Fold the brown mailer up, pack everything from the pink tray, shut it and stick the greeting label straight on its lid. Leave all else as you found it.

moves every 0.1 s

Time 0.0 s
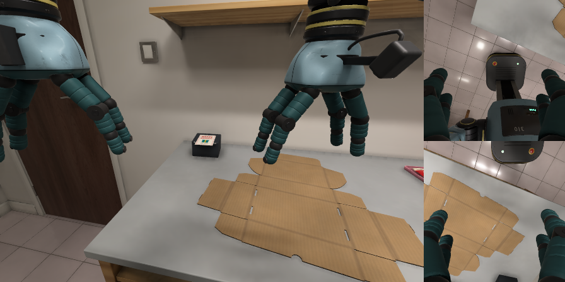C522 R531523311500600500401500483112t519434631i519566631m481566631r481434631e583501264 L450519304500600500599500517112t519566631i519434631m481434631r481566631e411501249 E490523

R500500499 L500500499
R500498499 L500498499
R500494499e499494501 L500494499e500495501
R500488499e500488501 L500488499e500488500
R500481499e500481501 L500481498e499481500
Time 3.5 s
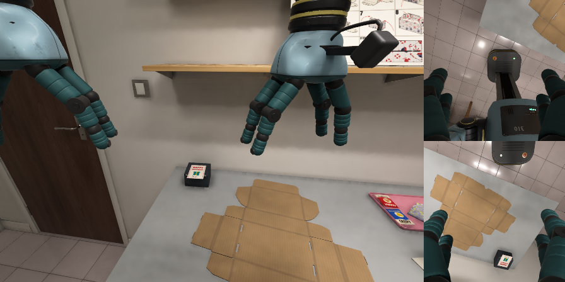C525 R524522314500600500403500474112t519434631i519566631m481566631r481434631e579499272 L443518300500600500597500526112t519566631i519434631m481434631r481566631e410500242 E485525

E388559
E385560
E402552
E435535
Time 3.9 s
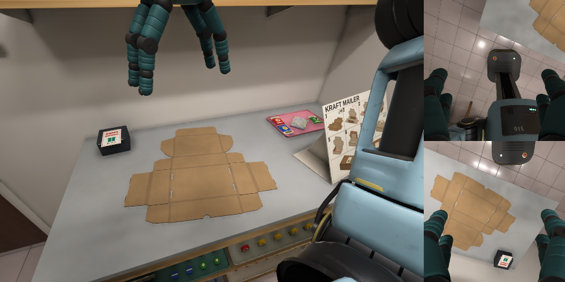C539 R481517319500600500425500434112t519434631i519566631m481566631r481434631e550494307 L416512271500600500575500567112t519566631i519434631m481434631r481566631e412495204 E458539

hold
hold
hold
hold
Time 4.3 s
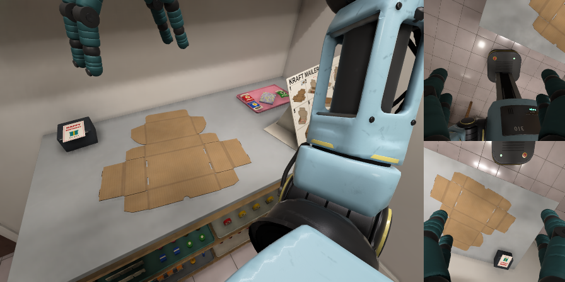C543 R471515318500600500434500425112t519434631i519566631m481566631r481434631e540493314 L412511262500600500566500575112t519566631i519434631m481434631r481566631e416493195 E451543

hold
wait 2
B500501493
B500502479
B500503463
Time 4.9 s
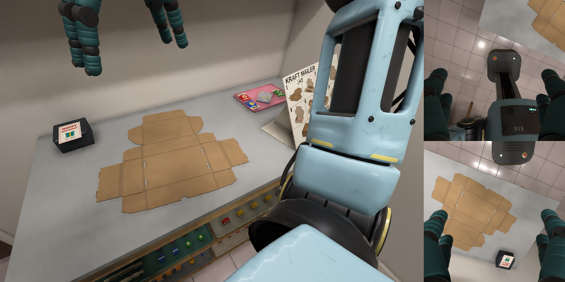C543 R471515318500600500434500425112t519434631i519566631m481566631r481434631e540493314 L412511262500600500566500575112t519566631i519434631m481434631r481566631e416493195 E451543

L501500499 B500504449
B500505438
B500506432
B500506432
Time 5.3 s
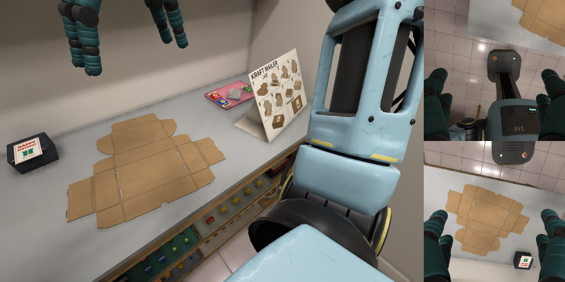C543 R471515318500600500434500425112t519434631i519566631m481566631r481434631e540493314 L411511262500600500566500575112t519566631i519434631m481434631r481566631e416493195 E451543

B500506436
B500505445
B500504458
B500502474
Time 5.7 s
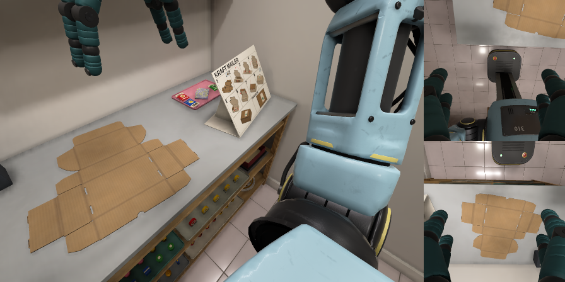C543 R471515318500600500434500425112t519434631i519566631m481566631r481434631e540493314 L411511262500600500566500575112t519566631i519434631m481434631r481566631e416493195 E451543

hold
hold
hold
hold
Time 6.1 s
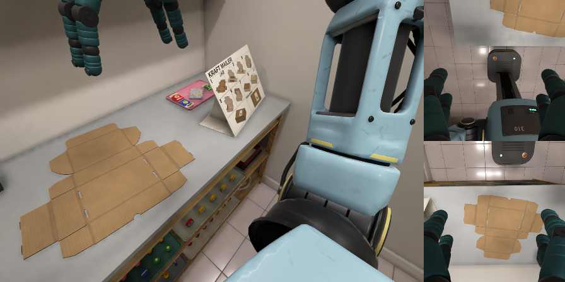C543 R471515318500600500434500425112t519434631i519566631m481566631r481434631e540493314 L411511262500600500566500575112t519566631i519434631m481434631r481566631e416493195 E451543

hold
hold
R501500500
R504501506501500501500
R511504519503500501500
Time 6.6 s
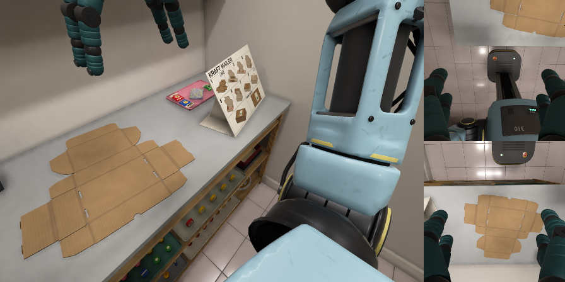C543 R471516319500600500434500425112t519434631i519566631m481566631r481434631e541493314 L411511262500600500566500575112t519566631i519434631m481434631r481566631e416493195 E451543

R523508538505500502500
R536516557507499503500e534517513
R550527573508496502500e544526516
R560541582509493500500e551537518
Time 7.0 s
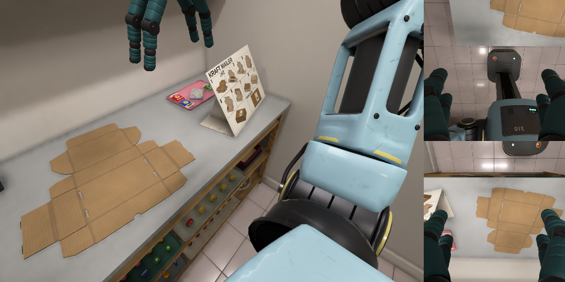C543 R484522339497600507435503424112t519434631i519566631m481566631r481434631e551498318 L411511262500600500566500575112t519566631i519434631m481434631r481566631e416493195 E451543

R566557583509488498500e553550521
R565575577508482496500e551562523
R555591566507475494500e545573523
R537603549506467492500e533582523
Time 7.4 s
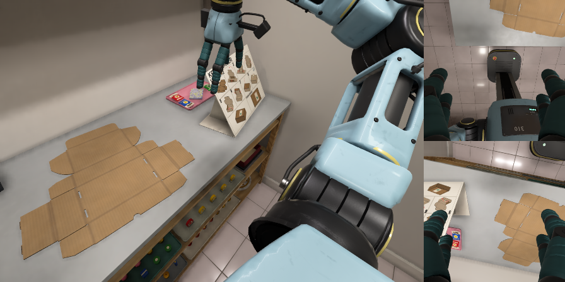C543 R504547365497599514453511412112t519434631i519566631m481566631r481434631e568518325 L411511262500600500566500575112t519566631i519434631m481434631r481566631e415493195 E451543

R513608530507459492500e519588522
R488605511507453493500e505587520
R465594494509449495500e492584517
R448578480510448497500e482575514
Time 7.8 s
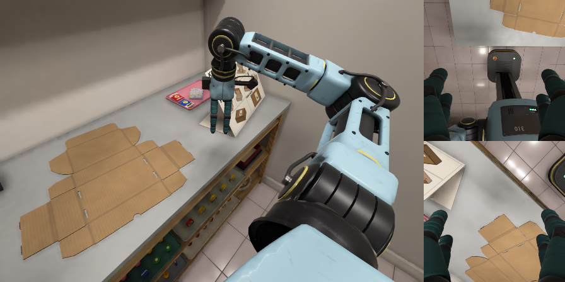C543 R501582370495598520505520402112t519434631i519566631m481566631r481434631e572547332 L411511262500600500566500575112t519566631i519434631m481434631r481566631e415493195 E451543

R439559470512449500500e473567511
R437541466512454502500e469555509
R444526466511462503500e472543506
R457514472509472504500e477530503
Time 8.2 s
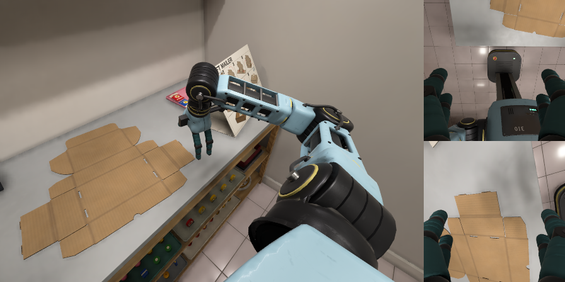C543 R481596360483595526551532420112t519434631i519566631m481566631r481434631e563567336 L411511262500600500566500575112t519566631i519434631m481434631r481566631e416493195 E451543

R473507481506482503500
R486502490
R495500495
hold
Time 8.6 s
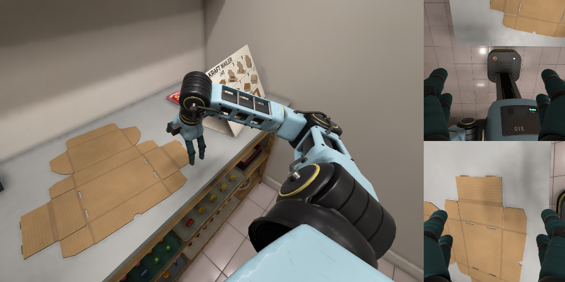C543 R476597357478593528560536428112t519434631i519566631m481566631r481434631e560571336 L412511262500600500566500575112t519566631i519434631m481434631r481566631e416493195 E451543

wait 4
R501499498
hold
hold
hold
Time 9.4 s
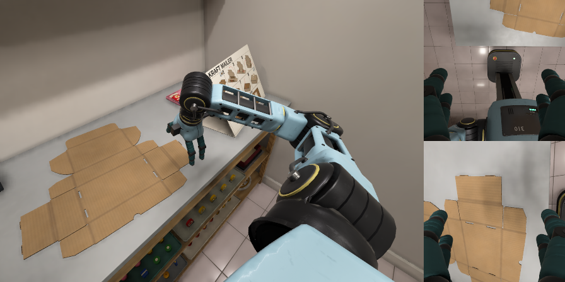C543 R476597356477593527559536428112t519434631i519566631m481566631r481434631e560571336 L411511262500600500566500575112t519566631i519434631m481434631r481566631e416493195 E451543

R487504516t500508500i500492500m500492500r500508500 Lt500492500i500508500m500508500r500492500
R474510533t500512500i500488500m500488500r500512500 Lt500488500i500512500m500512500r500488500
R463515547t500511500i500489500m500489500r500511500 Lt500489500i500512500m500512500r500488500
R459517551t500511500i500489500m500489500r500511500 Lt500489500i500511500m500511500r500489500
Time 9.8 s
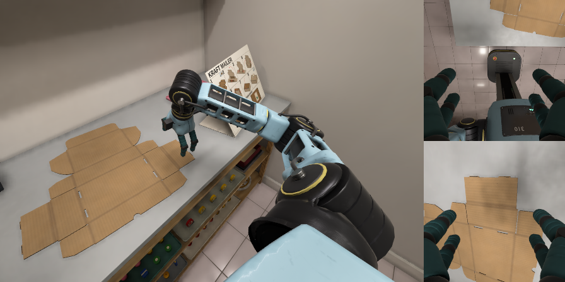C543 R469600365478594527559535428095t519445631i519556631m481556631r481444632e551576338 L411511262500600500566500575095t519555631i519444631m481444631r481556631e415493195 E451543

R458517551t500511500i500489500m500489500r500511500 Lt500489500i500511500m500511500r500489500
R459516551t500511500i500489500m500489500r500511500 Lt500489500i500511500m500511500r500489500
R460516551t500511500i500489500m500489500r500511500 Lt500489500i500511500m500511500r500489500
R459516551t500511500i500489500m500489500r500511500 Lt500489500i500511500m500511500r500489500
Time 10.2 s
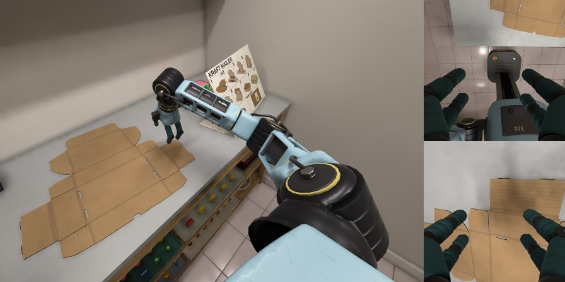C543 R454607385478594526560534427066t519460631i519542632m481542632r481458632e534578340 L412511262500600500566500575066t519540631i519458631m481458631r481542631e416493195 E451543

R459516552t500511500i500489500m500489500r500511500 Lt500489500i500511500m500511500r500489500
R461515549t500505500i500490500m500490500r500509500 Lt500495500i500509500m500509500r500491500
R473510534t500504500i500495500m500495500r500505500 Lt500496500i500505500m500505500r500495500
R486504517t500503499i500497499m500497499r500503499 Lt500497499i500503499m500503499r500497499
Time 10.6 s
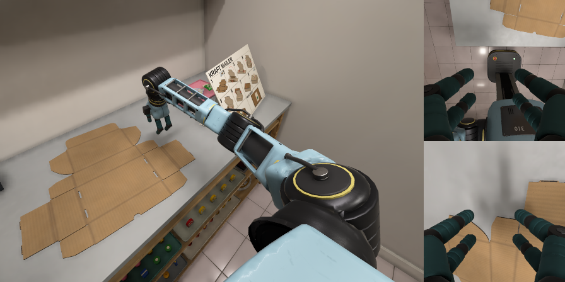C543 R442612400478594526560534427048t519468631i519533632m481533632r481467632e515573339 L412511262500600500566500575049t519532631i519467632m481467632r481533631e416493195 E451543

Rt500508498i500491498m500491498r500510498 Lt500491498i500510498m500510498r500490498
Rt500501500i500499500m500499500r500502500 Lt500499500i500501500m500501500r500499500
Rt500498500
Lt500504501
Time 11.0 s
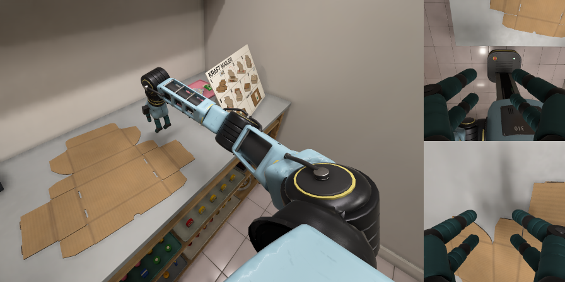C543 R442612401477594527559535428044t519470631i519530631m481530631r481471631e514573339 L412511262500600500566500575044t519530631i519470631m481470631r481530631e416493195 E451543

Rt500498500r500498500
hold
L501500497
hold
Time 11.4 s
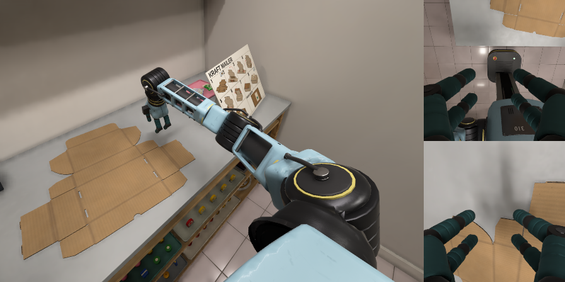C543 R442612401477593527559536428046t519469631i519531631m481531631r481469631e514573339 L412511262500600500566500575046t519531631i519469631m481469631r481531631e416493195 E451543

hold
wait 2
L499500500
L495504505501497501500
L487512515503493502500e492507511
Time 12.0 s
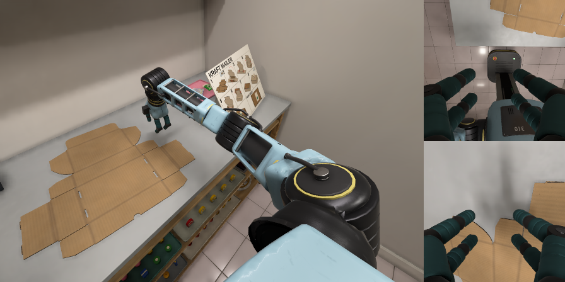C543 R442612401477593527559536428046t519469631i519531631m481531631r481469631e514573339 L411511262500600500566500575046t519531631i519469631m481469631r481531631e416493195 E451543

L477522528505487504500e485514517
L465533542509481506500e477522524
L455545555512476507500e473530529
L447556564516472508500e469539533
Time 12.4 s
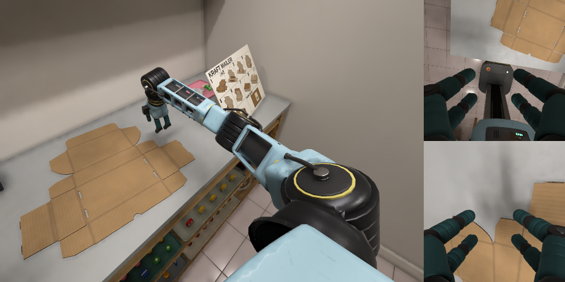C543 R442612401477593528559536428046t519469631i519531631m481531631r481469631e514573339 L401521275494600507550497586046t519531631i519469631m481469631r481531631e410499202 E451543

L442566570519469507500e468548535
L440575573523466507500e467558535
L439583573526464505500e470567533
L441589569528464504500e474574529
